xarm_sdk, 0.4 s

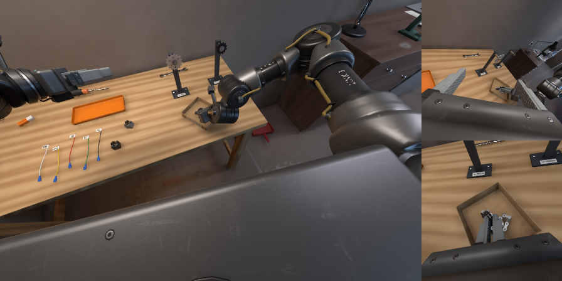R 542 -83 855, 68 25 -69, 34 -94 0, 6. L 530 217 1118, 67 -65 -37, -57 -76 31, 110. Base. Camera 112 -15 1374, 46 -11 -88, -24 -97 0
right.set_servo_cartesian([542.3, -83.1, 855.0, -179.8, -46.5, 19.9])
right.set_gripper_position(50)
left.set_servo_cartesian([530.2, 216.7, 1118.5, 139.8, -61.4, -0.5])
left.set_gripper_position(850)
base.move(0.0, 0.0, 0.0)

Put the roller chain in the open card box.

right.set_servo_cartesian([541.9, -84.0, 852.7, -179.6, -45.8, 19.8])
right.set_gripper_position(359)
left.set_servo_cartesian([530.4, 216.2, 1118.5, 139.9, -61.3, -0.5])
base.move(-0.1, 0.0, 0.0)
